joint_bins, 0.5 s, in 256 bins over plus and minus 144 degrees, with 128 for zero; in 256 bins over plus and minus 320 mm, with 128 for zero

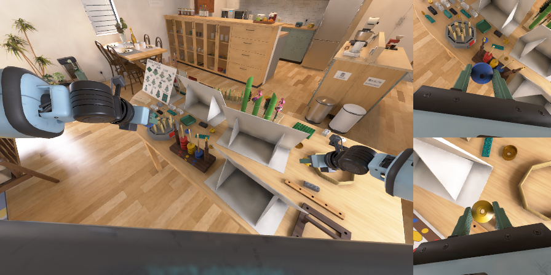R joints 92 72 -109 99 59 -33 -141, 510 -444 140, 56 6 -83, 11 -99 0, 43. L joints 124 58 -110 128 59 -64 -108, 492 233 362, 67 -8 -74, -12 -99 0, 42. Torso joints 504. Base. Head 3 45. Camera 113 4 671, 70 4 -71, 5 -100 0

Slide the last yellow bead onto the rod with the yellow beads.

140 133 131 135 137 116 121 76 128 128 128 128 128 128 128 73 128 128 128 128 128 128
